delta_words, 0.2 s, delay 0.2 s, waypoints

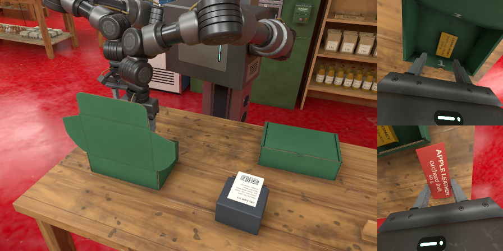R -238 544 950, 1 100 0, -94 1 34, 49. L -147 536 756, -1 100 0, -96 0 29, 64. Base. Camera 665, 0 56 83, 100 -1 0

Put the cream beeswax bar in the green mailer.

R right 1 tipaway 0 close 2 L right 102 up 12 near 35 ccw 22 close 3
